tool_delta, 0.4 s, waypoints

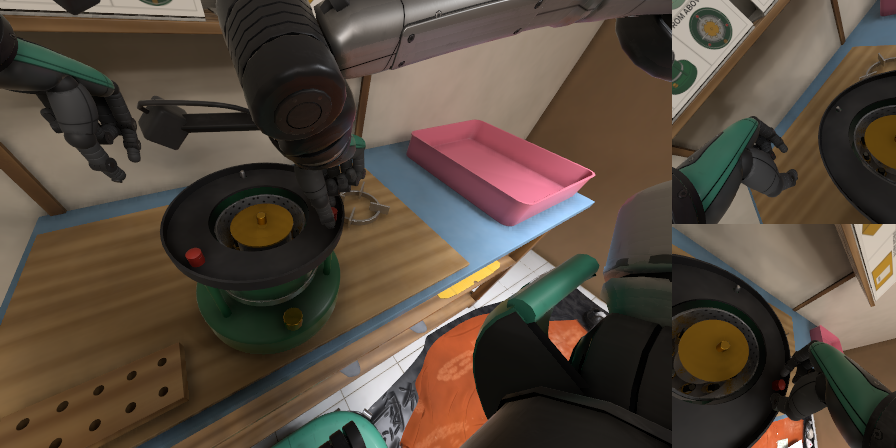R 8 222 253, 24 97 -1, 3 0 100, 16, tips 15 25 124, 15 69 126, 6 43 74, -10 41 66, -21 39 59. L -255 175 268, 0 100 -1, 14 0 -99, 17, tips 15 -25 124, 15 -69 126, 6 -43 74, -10 -40 66, -21 -39 60. Base. Head -29 37. Camera 452, 5 70 71, 100 -7 0

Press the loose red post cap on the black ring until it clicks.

R500500500500500500492t500505500i500492500m500500500r500500500l499500500 L500500500t500501500i500500500m500500500l500500500 B500500500
